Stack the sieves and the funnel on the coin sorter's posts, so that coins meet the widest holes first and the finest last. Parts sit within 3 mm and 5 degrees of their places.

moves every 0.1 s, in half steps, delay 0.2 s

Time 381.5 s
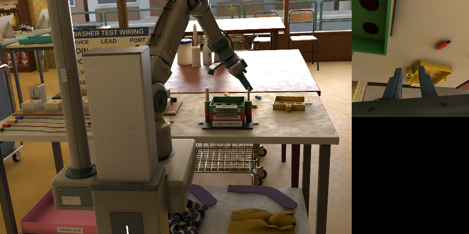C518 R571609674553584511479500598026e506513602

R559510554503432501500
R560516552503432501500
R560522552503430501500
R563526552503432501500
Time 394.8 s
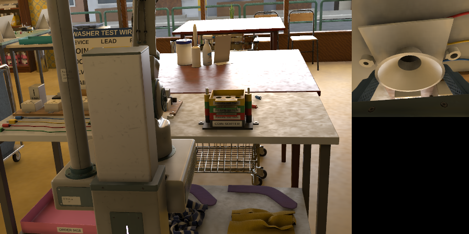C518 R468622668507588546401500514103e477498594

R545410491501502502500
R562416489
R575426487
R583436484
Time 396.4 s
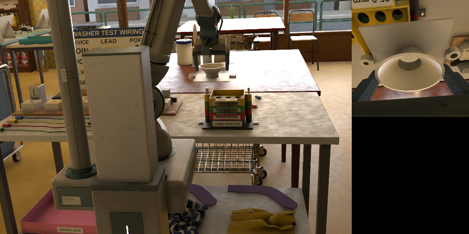C518 R535585654508589545402500518103e509492553

R522518495e517508502
Re506504503
hold
hold
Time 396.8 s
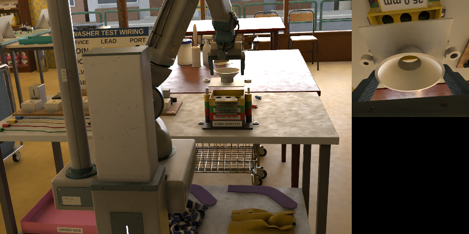C518 R544589651509589546402500518103e514494553

hold
R500500500
R500504500
R500508500497500499500
R498510501
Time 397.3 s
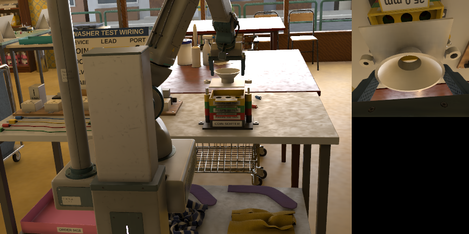C518 R544589651509589546402500518103e514494553

R496510502
R497510499
R499512498
R500512500
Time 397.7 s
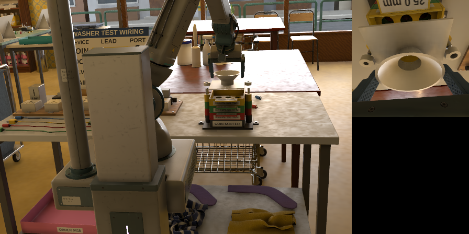C518 R544591652509589545402501518103e514494554

R500510500
R500510500
R500510500
hold
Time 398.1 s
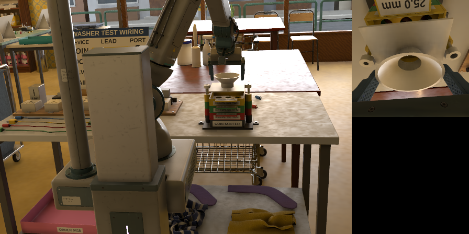C518 R544594652509589545402501518103e515495555

hold
hold
R500506500
R500516500
R500520500
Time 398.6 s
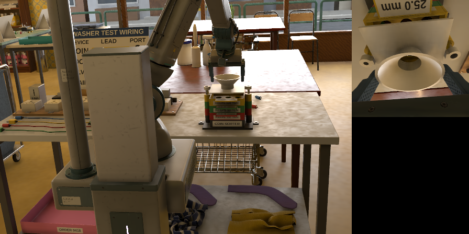C518 R544595652509589545402501518103e516495556

R499518498
R499514498
R500510500
R500506500498500501500
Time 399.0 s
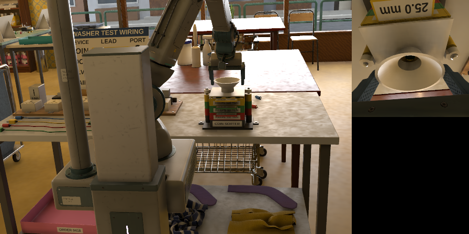C518 R544598652509589545402501518103e517496557

hold
hold
R500500500500500500500
hold
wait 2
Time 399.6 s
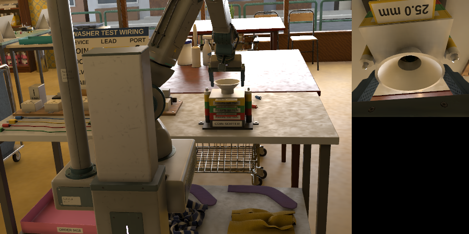C518 R544599652509589544402501518103e517496558

R500500500500500500510
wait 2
R500490500
R500476500
R501456497
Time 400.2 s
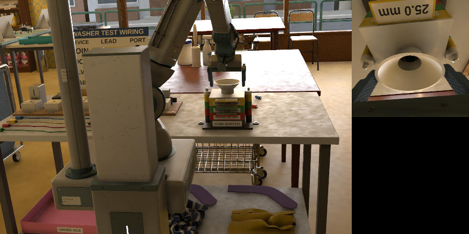C518 R544599652509589544402501518110e517496558

R499440494
R498428483
R494420469
R492420461
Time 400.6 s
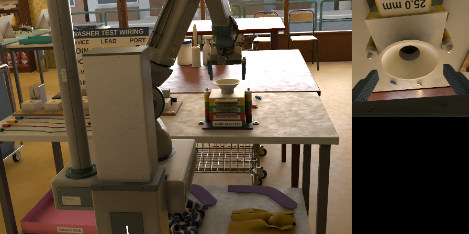C518 R544589651509589544402501518110e511492552

R491426459501500502500
R494444469
R497460479
R499480489
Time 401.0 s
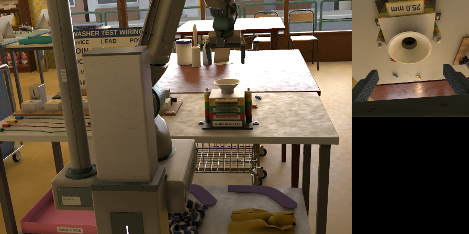C518 R542575644509589544402501519110e501488545

R500492496
hold
R500500500
hold
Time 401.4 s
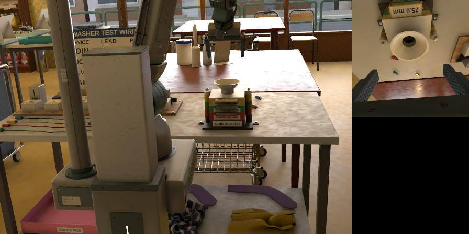C518 R542570641509589544402500518110e496486543

hold
hold
hold
hold
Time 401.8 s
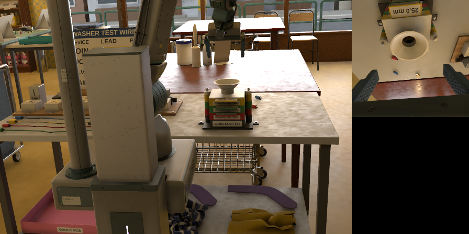C518 R542570641509589544402500518110e496486543

hold
hold
hold
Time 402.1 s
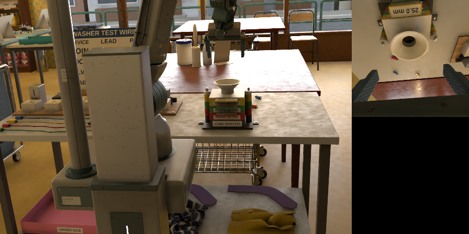C518 R542570641509589544402500519110e496486543

hold
hold
hold
hold
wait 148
done
